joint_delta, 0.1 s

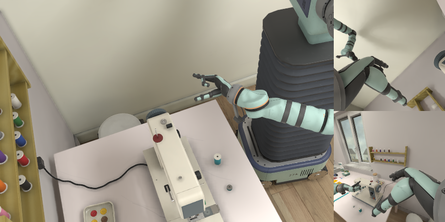R joints 69 67 -32 122 -109 63 -123, 418 -61 563, -11 75 -65, 96 25 13, 81, tips 13 -10 103, 18 89 104, 3 90 105. L joints 8 65 -12 114 -45 19 11, 501 274 371, 99 -13 0, 13 99 -1, 61, tips 13 11 103, 13 -89 104, 5 -37 63. Torso joints 346. Camera 604 1044 1298, 0 -60 -80, -98 14 -11

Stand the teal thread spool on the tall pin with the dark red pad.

R498499499500499499500500 L440399524504568351766500t500500500i500500500m500500500 T501
